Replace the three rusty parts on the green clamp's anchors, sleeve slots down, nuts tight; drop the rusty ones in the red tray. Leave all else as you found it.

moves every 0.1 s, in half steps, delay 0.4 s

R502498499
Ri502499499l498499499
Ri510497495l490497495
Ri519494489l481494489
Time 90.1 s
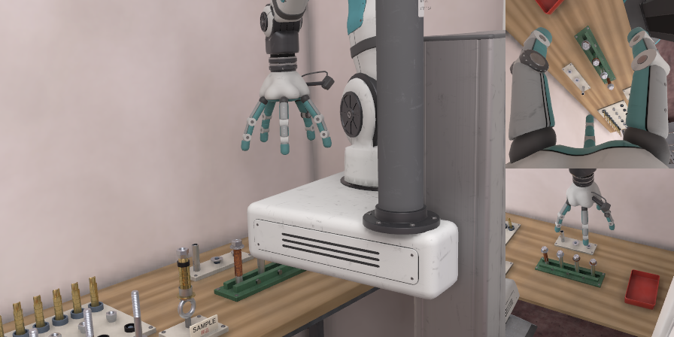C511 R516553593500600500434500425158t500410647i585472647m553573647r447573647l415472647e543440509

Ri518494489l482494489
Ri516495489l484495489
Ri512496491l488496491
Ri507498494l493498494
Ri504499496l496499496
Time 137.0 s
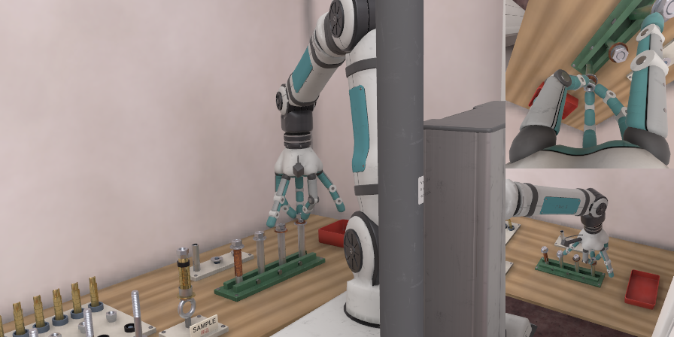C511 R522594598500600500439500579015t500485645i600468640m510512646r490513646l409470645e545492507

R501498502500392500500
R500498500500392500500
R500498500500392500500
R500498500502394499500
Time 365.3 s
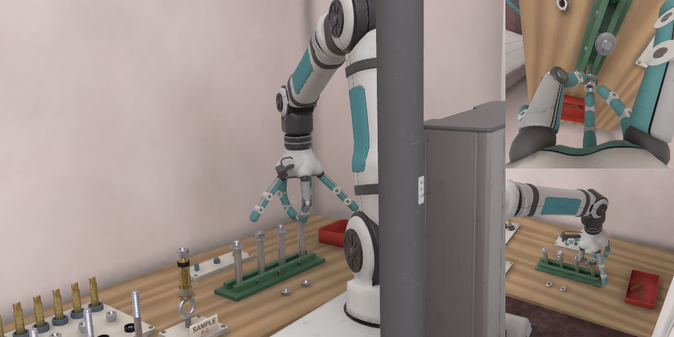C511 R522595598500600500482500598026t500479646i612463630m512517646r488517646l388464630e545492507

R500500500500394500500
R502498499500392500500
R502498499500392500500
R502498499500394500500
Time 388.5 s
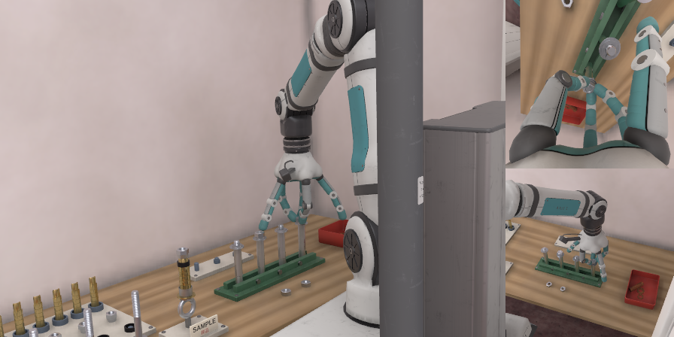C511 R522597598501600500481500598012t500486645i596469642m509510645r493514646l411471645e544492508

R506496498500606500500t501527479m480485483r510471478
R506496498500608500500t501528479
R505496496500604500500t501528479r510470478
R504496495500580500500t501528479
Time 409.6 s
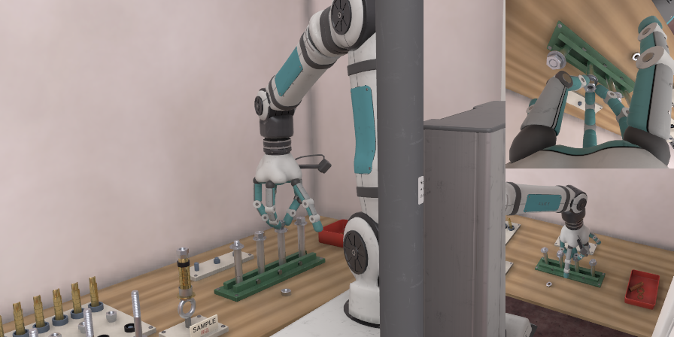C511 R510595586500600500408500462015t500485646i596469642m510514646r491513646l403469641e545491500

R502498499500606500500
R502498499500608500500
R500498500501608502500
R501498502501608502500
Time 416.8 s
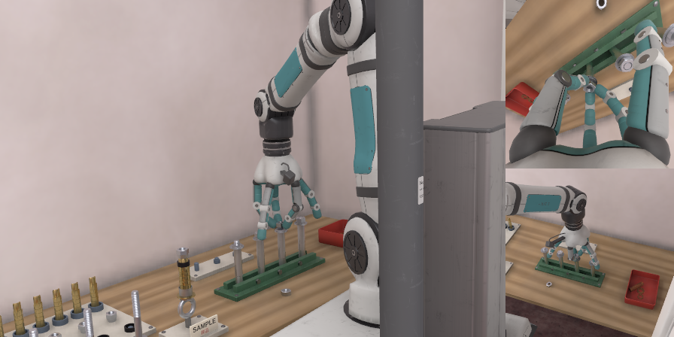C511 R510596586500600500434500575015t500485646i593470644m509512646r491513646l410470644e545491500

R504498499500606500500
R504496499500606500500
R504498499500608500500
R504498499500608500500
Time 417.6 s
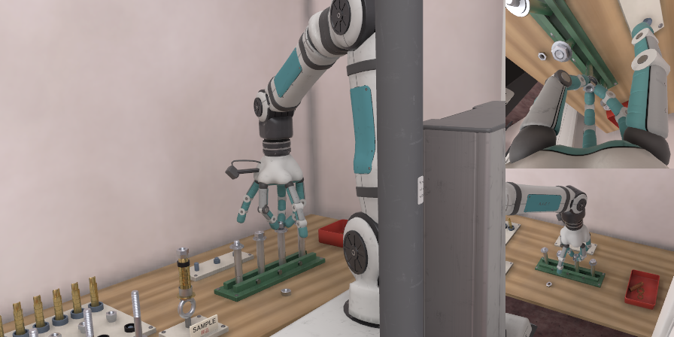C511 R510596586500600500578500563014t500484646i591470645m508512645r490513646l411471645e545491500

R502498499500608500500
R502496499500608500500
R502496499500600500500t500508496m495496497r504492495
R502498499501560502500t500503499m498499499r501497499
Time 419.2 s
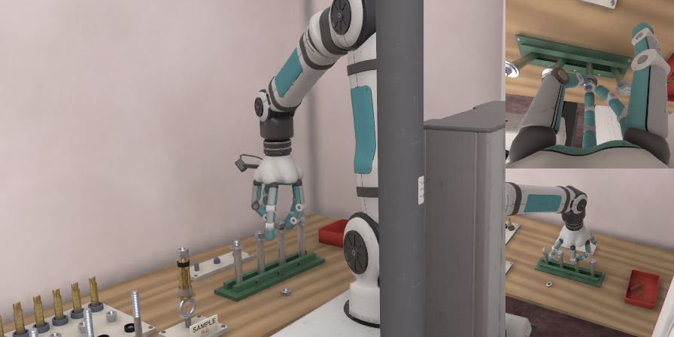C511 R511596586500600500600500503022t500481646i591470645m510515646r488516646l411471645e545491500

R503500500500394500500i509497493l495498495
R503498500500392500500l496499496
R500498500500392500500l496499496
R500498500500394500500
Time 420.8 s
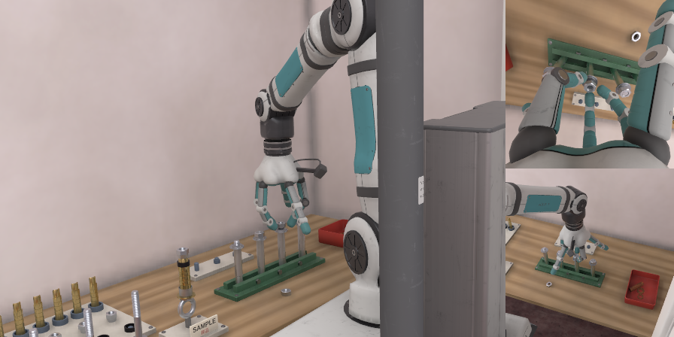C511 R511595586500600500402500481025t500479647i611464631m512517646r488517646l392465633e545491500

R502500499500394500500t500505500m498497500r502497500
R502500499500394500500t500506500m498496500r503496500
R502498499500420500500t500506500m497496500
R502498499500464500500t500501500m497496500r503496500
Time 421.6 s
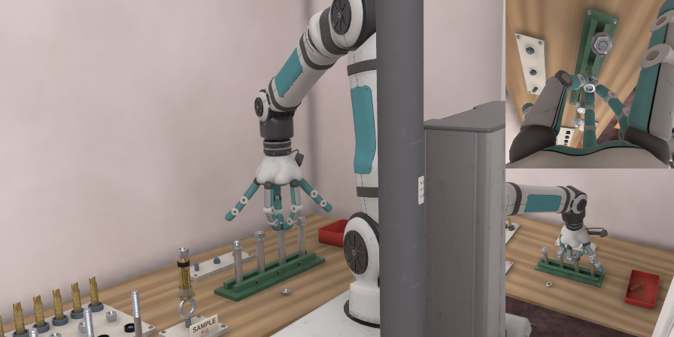C511 R511596586500600500510500400019t500483647i612464630m511515647r489515647l392465633e545491500

R502498499500570500500i494502505m494491494r508491494l505501504
R502498499500598500500i496502503m493491494l504501503
R502498499500606500500i496502503l504501503
R502498499500608500500i495502503
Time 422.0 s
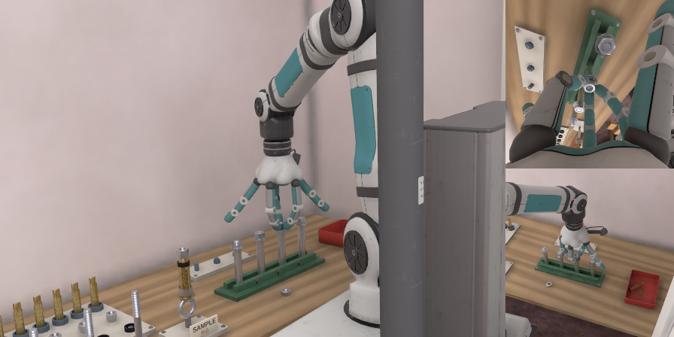C511 R511596586500600500518500402016t500485647i609464633m510514646r490513646l392465634e545491500

R502498499500608500500i495501503
R502498499500606500500i495501503m492491494l502501501
R502498499500606500500i494502503
R502498499500608500500
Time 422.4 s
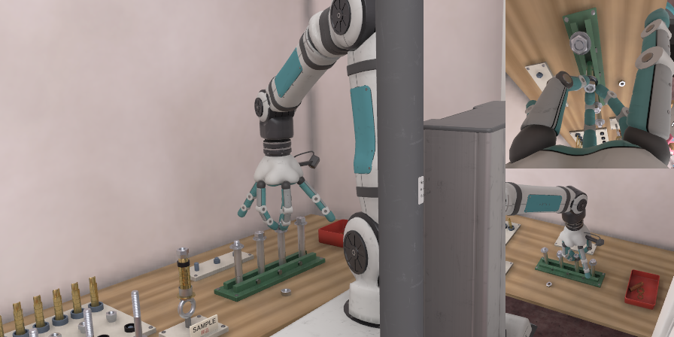C511 R510596586500600500465500406015t500486646i603467638m510513646r491513646l397467638e545491500

R502498499500608500500t500512493i496501502l503501502
R500498500500608500500i496501502l505501503
R501498502500606500500
R503498500500606500500
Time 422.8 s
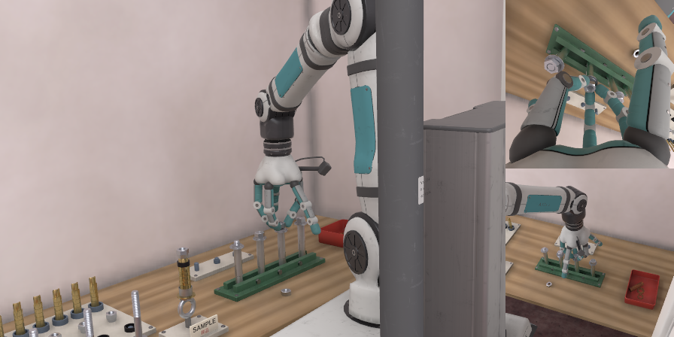C511 R511596586500600500405500469015t500486646i596469642m510513646r491513646l401468640e545491500

R502498499500608500500
R500498500500608500500
R501498502500608500500
R503498500500606500500
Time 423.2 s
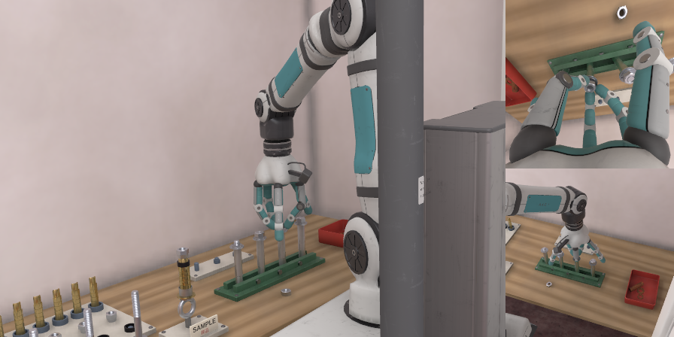C511 R511596586500600500408500538015t500486646i592470644m510513646r491513646l404469642e545491500

R503498500501606502500
R501498502501608502500
R501498502500608500500
R503498500500608500500
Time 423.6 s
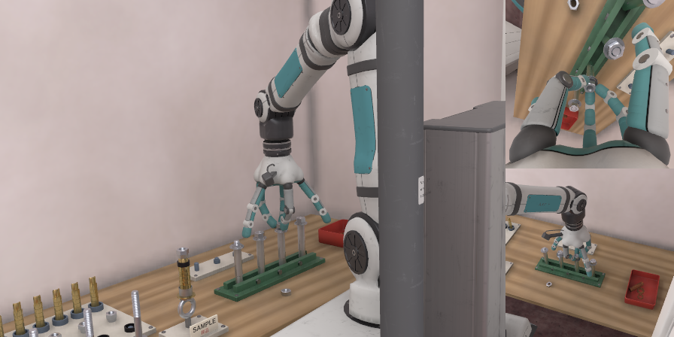C511 R511596586500600500473500596015t500485646i590471645m511513646r491513646l406469643e545491500

R503498500500606500500
R503498500500606500500i499501500m491492493r506492494l501501500
R503498500500608500500
R503498500500608500500l502501501
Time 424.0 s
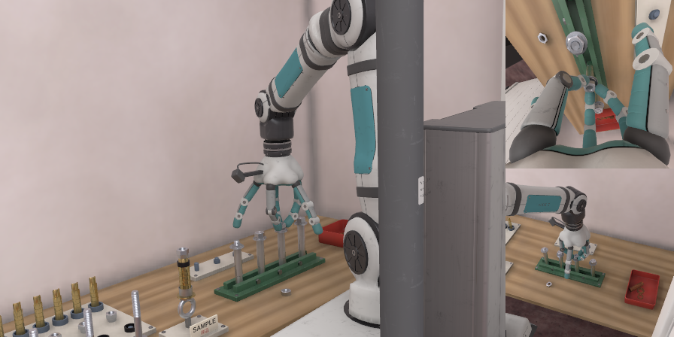C511 R510596586500600500550500586015t500485647i590471645m510513646r491513646l406469643e545491500

R503498500500608500500m492492494l503501501
R503498500500608500500
R502498499500606500500
R502498499500606500500l502500501
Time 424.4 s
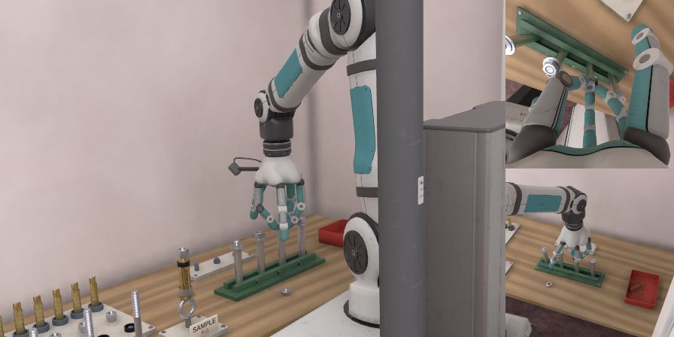C511 R510596586500600500597500524015t500485647i589471645m510513646r491513646l407470643e545491500

R502498499502594499500t500508496m495495497r504495497l501500500
R503498500502552499500t500502499m499499499r501499499l499500500
R502498499500502500500t500499500m500501500r499500500l499500500
R502498499500448500500
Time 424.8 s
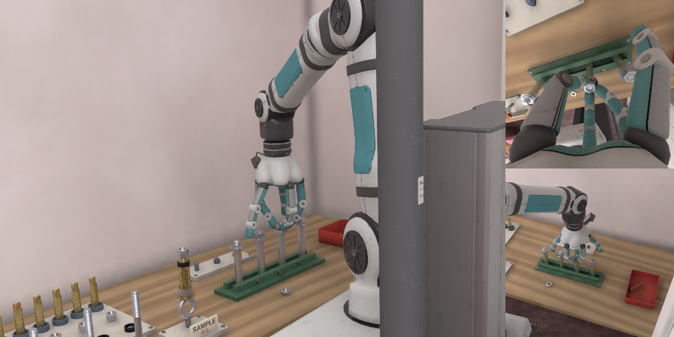C511 R510596586500600500585500447015t500485646i589472645m510513646r490513646l410471644e545491501

R503498500500410500500t500499500m500500499r500501500
R503498500500394500500m501501500
R502498499500392500500t500496499i502499499m502503500r499503499l499500499
R502500499500394500500m502502500
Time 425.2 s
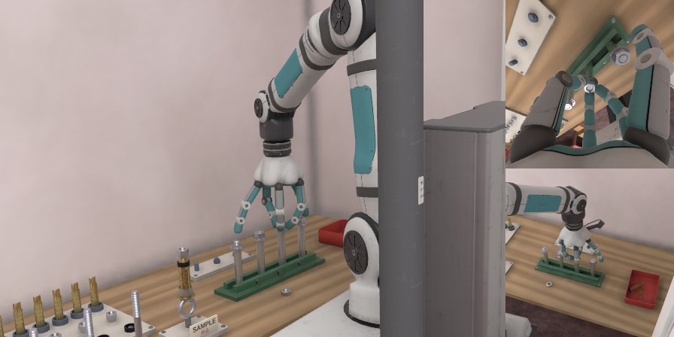C511 R510596586500600500555500417017t500485647i589472645m510514646r490514646l410471645e545491500

R502500499500394500500t500497499m501501500r499501500
R502500499500392500500i509497495l491497495
R502498499500392500500i512496493r500500501l488496492
R500498500500394500500i513496492m501501501l487496492
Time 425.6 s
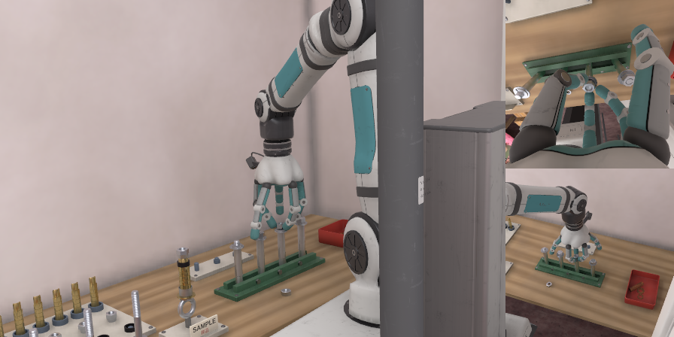C511 R511596586500600500597500477021t500481647i589471645m511515646r489515646l409471645e545491500

R500498500500394500500i511496492r500501500l489496492
R502500499500392500500i509497493l492497494
R502500499500392500500i507498495l493497494
R503498500499394498500i505498496l494498495
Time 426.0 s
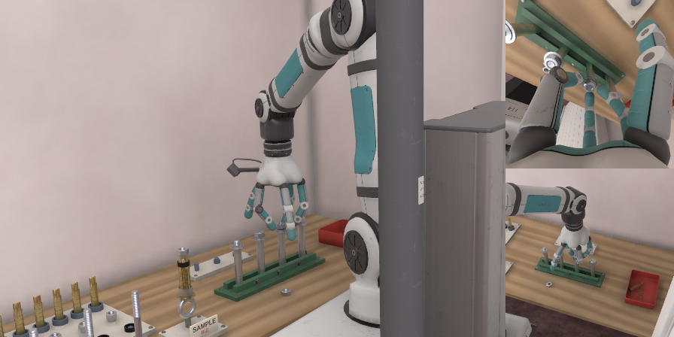C511 R511596586500600500584500554025t500479646i597469641m512516646r488516646l403469641e545491500

R501498502499394498500i504499497l496499497
R500500500500394500500i502499498
R502500499500394500500
R502498499500394500500
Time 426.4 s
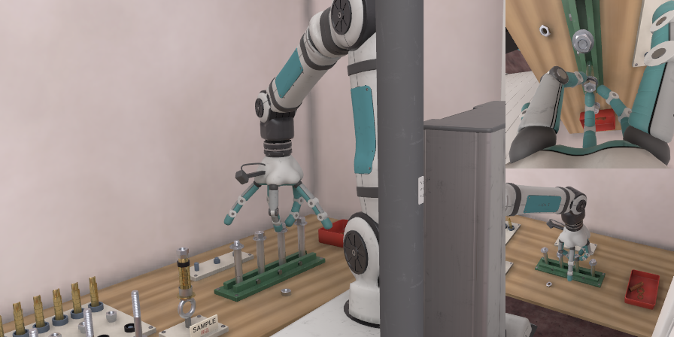C511 R511596586500600500519500598026t500479646i609465632m513517647r488517646l391465632e545491500

R500498500500392500500
R500498500500392500500
R502498499500394500500
R502500499500394500500
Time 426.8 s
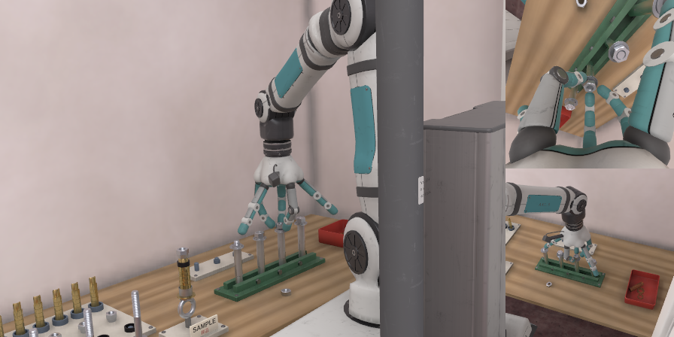C511 R511596586500600500444500583026t500479646i612463629m513517647r488517646l387463629e545491500

R502500499500394500500
R502500499500392500500
R503498500500392500500
R503498500500394500500
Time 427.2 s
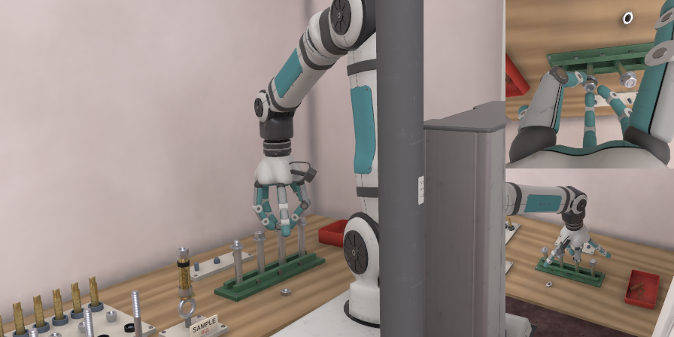C511 R510596586500600500401500517026t500479646i613463629m513517647r488517646l387463629e545491500

R500498500500394500500
R500498500500394500500m499499500r500499501
R502500499500394500500t500504501m497496500r502497501
R502500499501396502500r503496500
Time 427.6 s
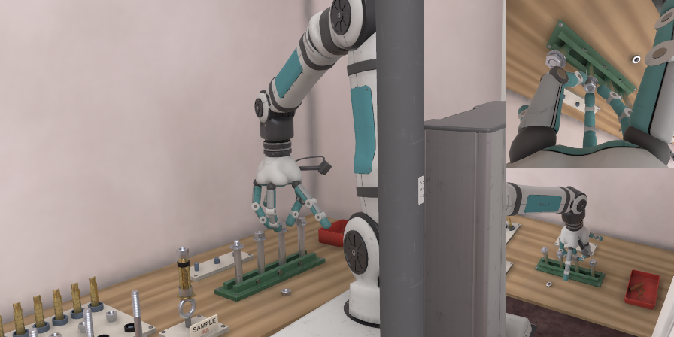C511 R511596586500600500420500440026t500479646i613463629m513517647r488517646l387463629e545491500

R502498499501428502500t500505500m497495499r504495499
R502498499500472500500t500506500m497496500r503495500
Rt500505497i499500501m498497498r503496498
R501500502500500500500t500510494i495502505m495494495r505493495l503501503
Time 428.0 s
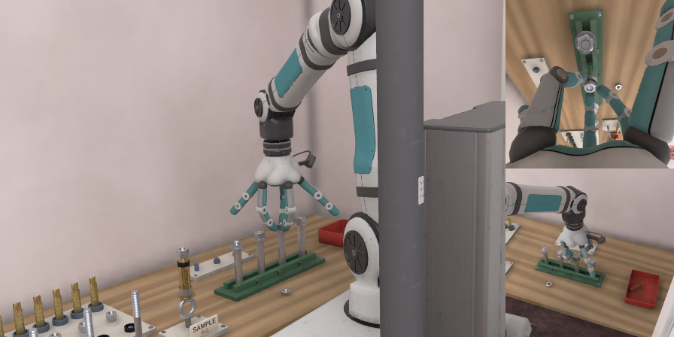C511 R511596586500600500486500401025t500479646i613463629m512516647r488517647l387463629e545491501

Rt500513491i494502505m493491493r507490492l507502506
R502498499500502500500i494502505m494491494l507502506
R502498499500536500500t500511494i494502505l507502506
R502498499500578500500i494502505r507491494l506502505
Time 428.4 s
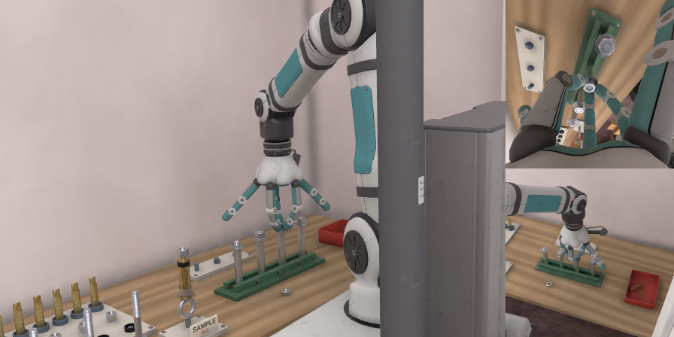C511 R511596586500600500518500402017t500483648i613463629m509513647r490513648l387463629e545491500

R500498500500602500500i494502505l506502505
R500498500500608500500t500511494i494502504m493493495r505490494
R501498502500608500500
R501498502500606500500
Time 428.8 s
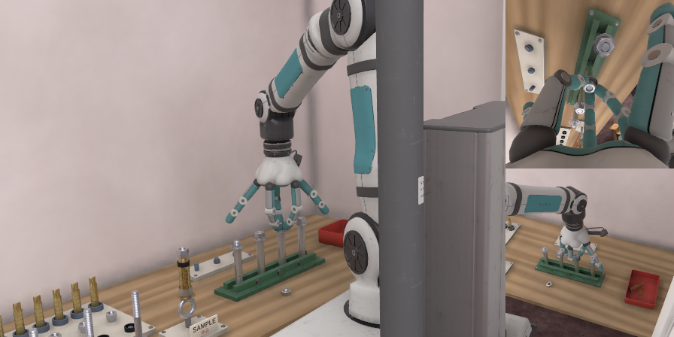C511 R511596586500600500508500400015t500484646i606465635m509512646r491513646l394466635e545491500

R501498502500606500500i496501502m492494495r504488494
R501498502500608500500i495502503
R501498502500608500500
R501498502500608500500i496501502r504488494
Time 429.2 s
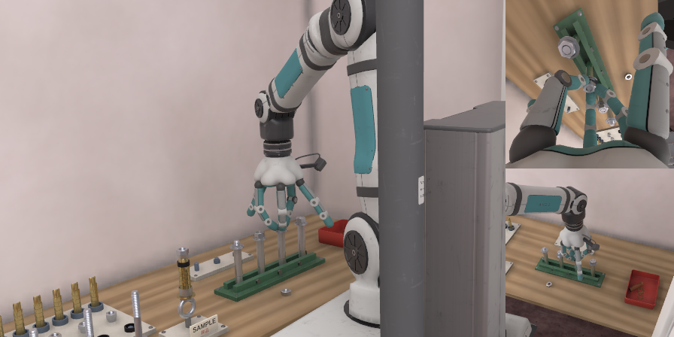C511 R511596586500600500435500424014t500485646i599468641m510511646r492514646l400467640e545491501

R501498502502608499500
R503498500502606499500
R503498500500606500500i498501501m491494495r503488494
R503498500501608502500
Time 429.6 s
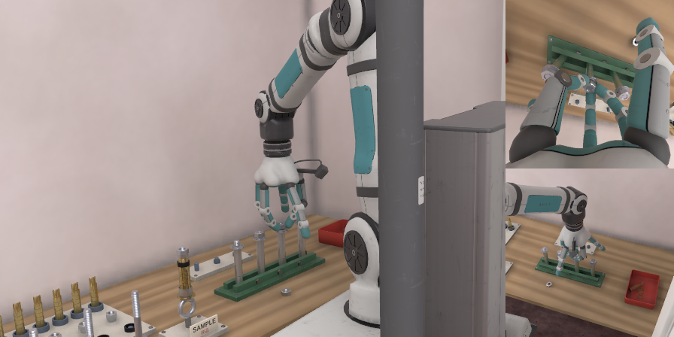C511 R510596586500600500400500493014t500485646i595469643m510511646r492514646l400467640e545491501

R504498502500608500500
R504498502500606500500i498501501r504488493
R503498500500606500500
R504498499500608500500
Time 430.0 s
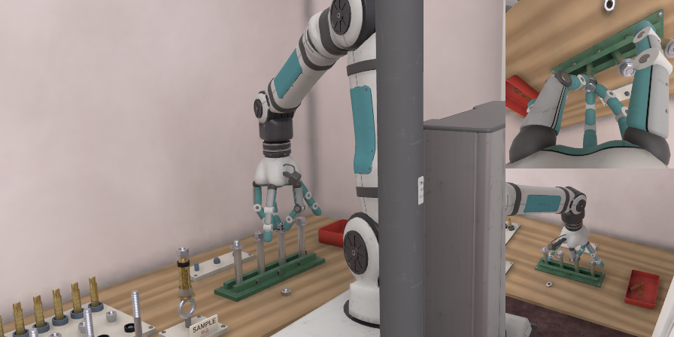C511 R510596586500600500426500567014t500485646i592470644m509511646r492513646l400467640e545491500

R504498499500608500500
R504498499500608500500
R504498499501606502500
R504498499501606502500
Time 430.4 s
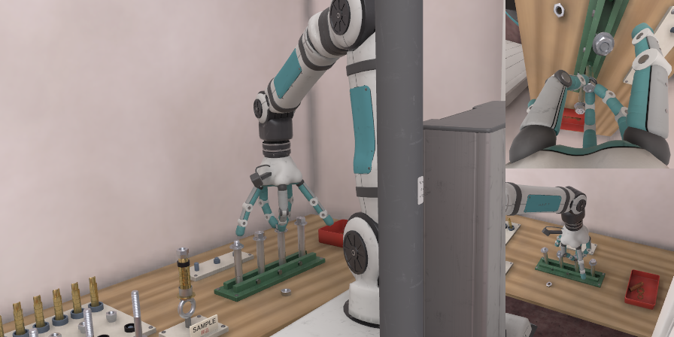C511 R510596586500600500486500599014t500484646i590471645m509511646r491513646l400467640e545491500

R503498498500608500500
R503498498500608500500
R503498498500606500500
R503498498498606501500
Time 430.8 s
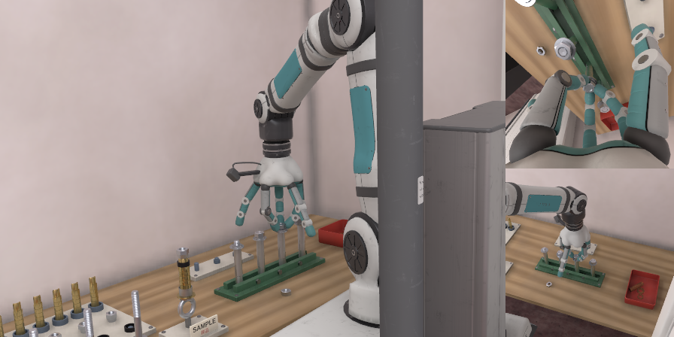C511 R510596586500600500570500572014t500484646i590471645m509511646r491513646l400467640e545491501

R502498499498608501500
R500498497500608500500m492495495
R500498497500608500500
R500498497500586500500t500506497m496497498r503493497
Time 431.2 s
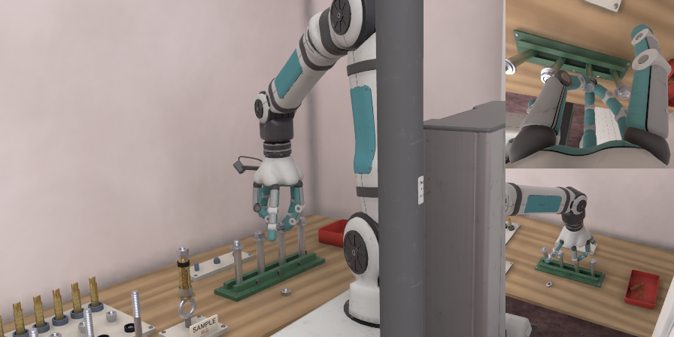C511 R511596586500600501600500500014t500484646i590471645m508511646r491513646l400467640e545491500

R500498500500542500500t500501500m500499500r500499500
R500498500500490500500t500499500m501500500r500501500
R500498500500438500500m500501500
R502498499500406500500t500499499m500501499r499500499
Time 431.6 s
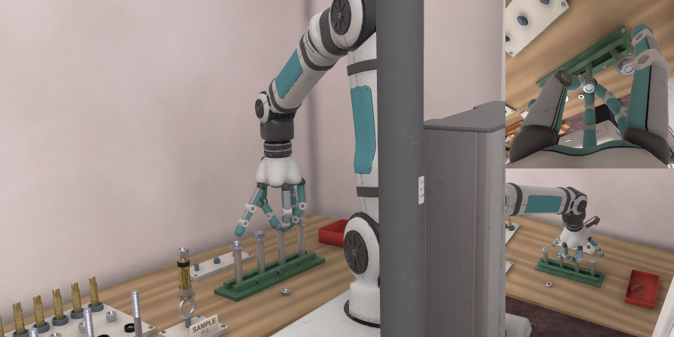C511 R511596586500600500569500428014t500484646i590471645m508512646r491513646l400467640e545491501

R502498499500394500500r499501499
R502500499500392500500t500497499m502501499r498503499
R500500500500392500500m502501499r499502500
R500500500500394500500t500498500
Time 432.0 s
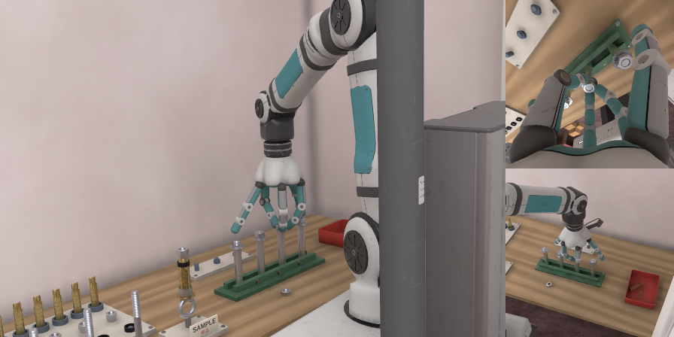C511 R511596586500600500571500429018t500482647i590471645m509513647r490514647l400467640e545491501

R502498499500394500500i510497495m502502501r499501501l495498496
R502498499500392500500t500500501i513496492l493498495
R502498499500392500500i516494489m501502501
R501500502500394500500i514495489l494498495
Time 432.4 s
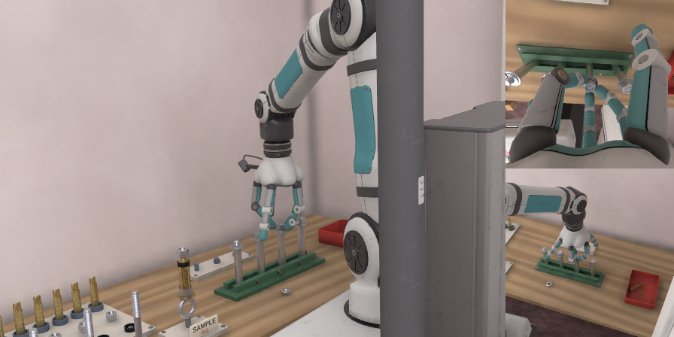C511 R511596586500600500600500501022t500480646i590471645m510514646r488516646l400467640e545491501

R503500500500394500500i511496491
R502498499500394500500t500499500i507498494
R502498499500394500500l496499496
R500498500500392500500l496499496
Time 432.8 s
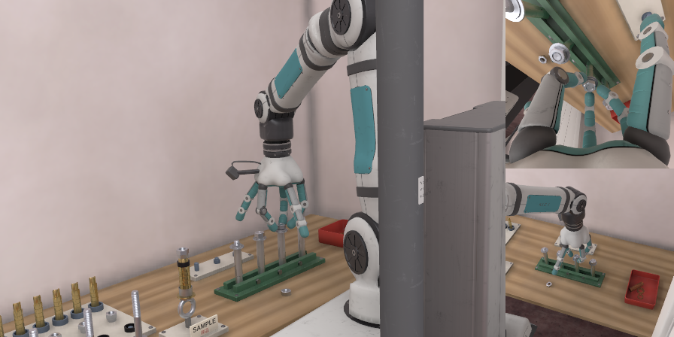C511 R511596586500600500569500573025t500479646i601468639m512516646r488517647l394466635e545491500

R500500500500392500500
R502500499500394500500l498499498
R502500499499394498500i501500500
R503498500500394500500
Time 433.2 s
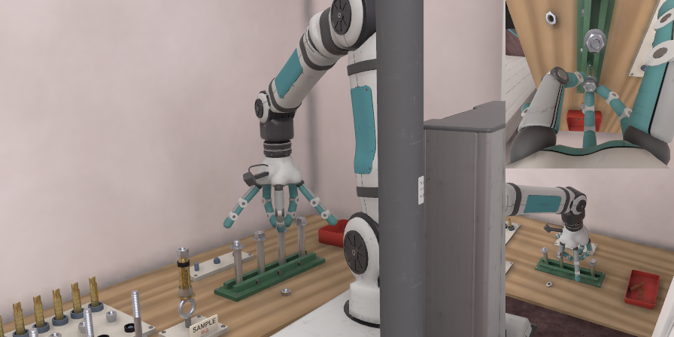C511 R511596586500600501496499600026t500479647i612464630m512517646r488517647l391465633e545491500

R500498500500394500500l496499496
R502498499500392500500
R502498499500392500500
R503500500500394500500l498499498
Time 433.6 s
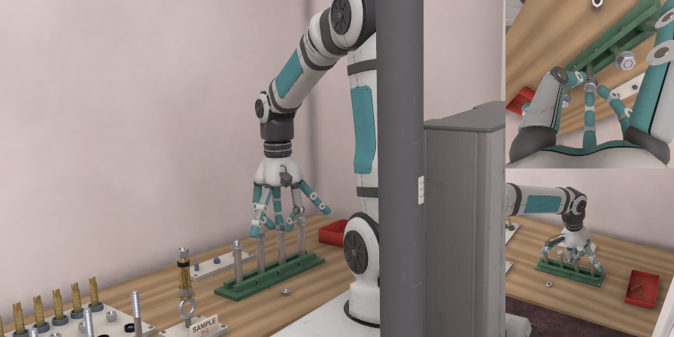C511 R511596586500600500425500567026t500478647i612464629m512517646r488517647l391465633e545491500

R500500500500394500500
R500498500500394500500
R502498499500392500500l496499496
R502498499502392499500
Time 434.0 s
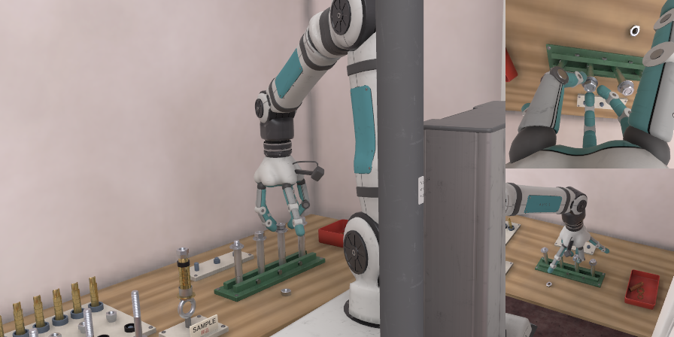C511 R511596586500600500400500492026t500478647i613464629m512517646r488517647l391465633e545491500

R502500499501394502500t500502500m499498500r501498500
R502500499500394500500t500505500m498496500r503496500
R503500500500400500500
R500498500500438500500t500505500m497496500r503496500
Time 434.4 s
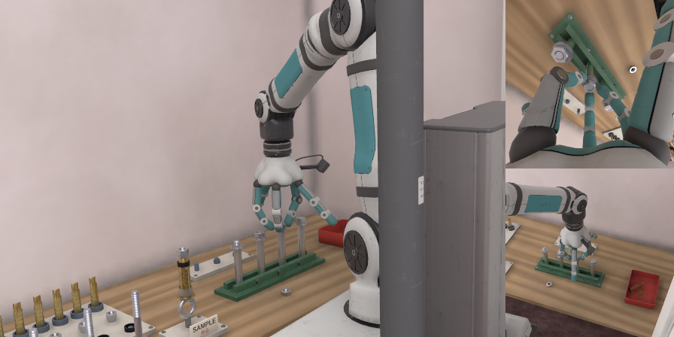C511 R511596586500600500436500423026t500478647i613464629m512517646r488517647l391465633e545491501

R500498500500478500500r501499500
Rt500504497i499500501m497496497r504496497l497499497
Rt500508495i495501504m495493495r506493495l501500500
R503500500500508500500t500510493i494502505m494491493r507491493l503501503
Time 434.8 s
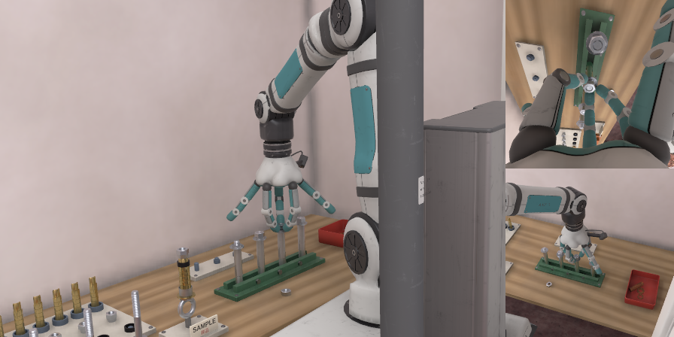C511 R511596586500600500509500400019t500482647i613464629m511515647r489514647l391465633e545491501

R503498500501544502500t500517490i494502505m490487490r511487490l504501503
R503498500501584502500t500521486i494502505m487483487r514484487l503501502
R503496500500602500500t500523484i494502505m485482485r515482485l504501503
R503496500500606500500t500527479i494502505m483478481r517478481l506502504
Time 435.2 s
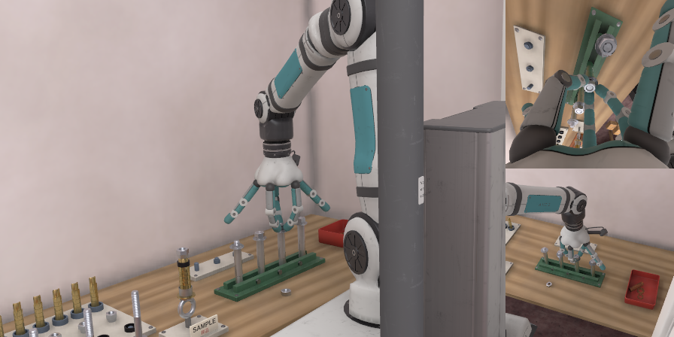C511 R510596586500600500518500402016t500484646i612464630m510514647r490513647l392465634e545491501

R502496499500606500500t500528478i494502504m482477480r518477480l506502504
R502496499500606500500t500527479l504501502
R502496499500606500500m481479480l504501502
R502496499500606500500i496501502l504501502
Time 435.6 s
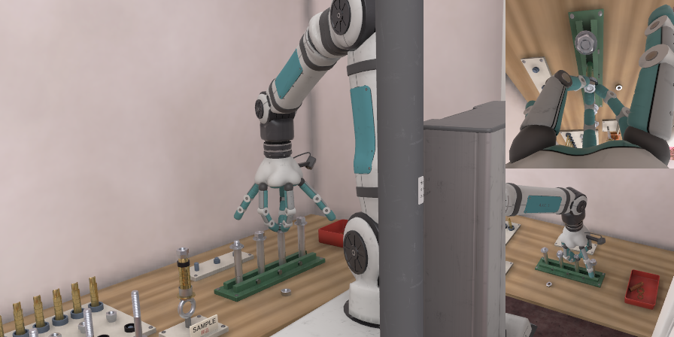C511 R511597586500600500467500405014t500486645i604466637m510513646r490512646l397467638e545491500

R500496500500606500500i495501503r519478479l505502503
R500496500500606500500
R501496502500606500500i496501502m479481480l504501502
R503496500500606500500
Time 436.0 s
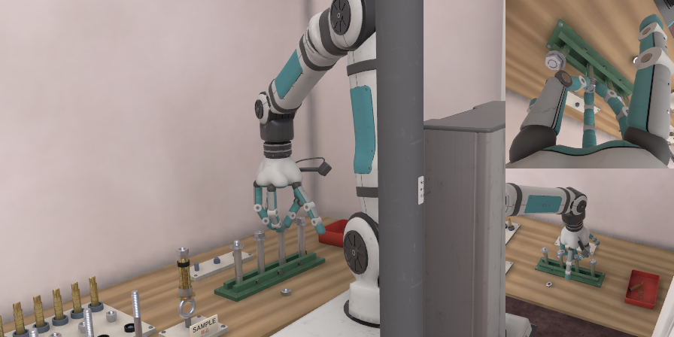C511 R511597586500600500410500457013t500487645i598468641m511511645r490512646l403468641e545491500

R503496500500606500500
R501496502500606500500i498501501l502501501
R501496502500606500500
R501496502500606500500i498501501m478482480r519479480
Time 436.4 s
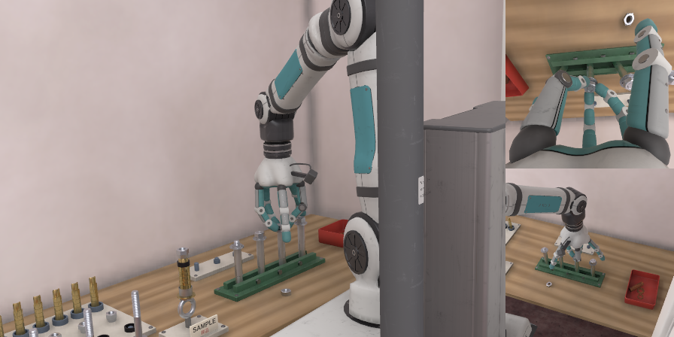C511 R511597586500600500406500534013t500486645i593469643m511511645r490512646l408470644e545491501

R503496500501606502500
R503496500501608502500
R501496502500608500500
R501496502500606500500i499500500m477482480
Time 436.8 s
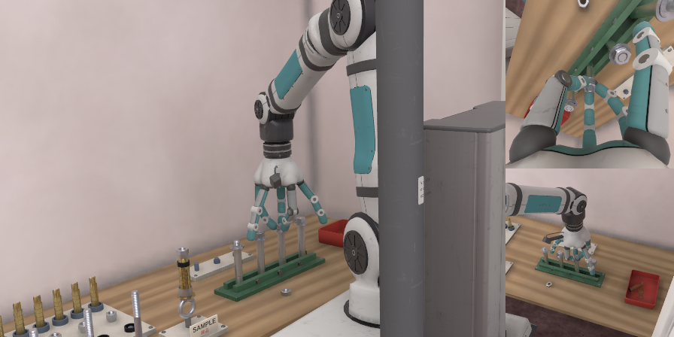C511 R510597586500600500458500591013t500486645i591470644m511511645r490511646l410471645e545491501

R503496500500606500500
R503496500500606500500
R503496500500602500500
R503496500501580502500m476483480
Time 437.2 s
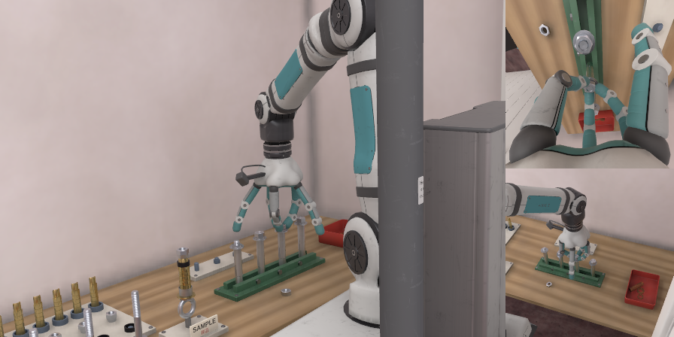C511 R510597586500600500536500593013t500486645i590471645m511511645r491512646l411471645e545491501

R503496500501554502500
R503496500500542503500
R503496500498538501500
R503496500500536500500
